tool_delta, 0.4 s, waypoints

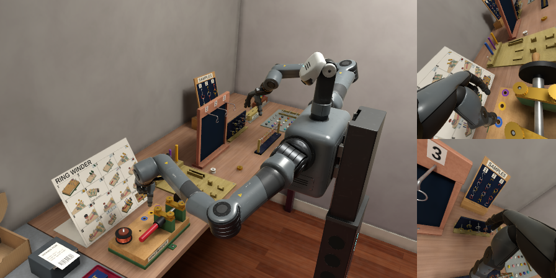R 269 853 1965, -1 100 0, -50 -1 87, 96, tips 17 -11 122, 29 104 124, 6 105 125, -13 40 67. L -196 945 1283, 1 100 1, 26 0 -97, 26, tips 17 -17 124, 26 -75 125, 6 -44 75, -13 -40 66. Base. Camera 1069, 2 47 88, 100 -4 0

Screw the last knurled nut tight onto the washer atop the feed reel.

R500500500500500500499t500500500i500500500m500500500r500500499 L604391498500500507501t500500500i500500500m500500500r500500500 B500500500
